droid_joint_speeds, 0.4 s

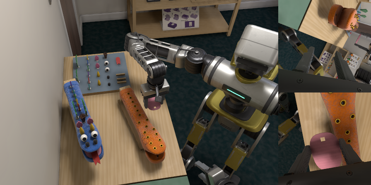R joints 82 79 -61 139 -74 106 4, 273 -277 181, 0 -1 -100, 85 -53 0, 62. L joints 93 43 -101 95 147 -62 13, 402 42 158, -34 -75 -56, -17 -54 83, 46. Torso joints 355. Base. Camera 887 134 1107, -51 -41 -76, -63 78 1

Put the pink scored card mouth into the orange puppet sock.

[0.34, -0.98, -0.43, -0.29, -0.08, -0.06, 0.59, 0.47, -0.83, -0.27, 0.61, -0.46, -0.11, -0.23, -0.40, 0.58, 0.002, 0.000, 0.000, 0.000]
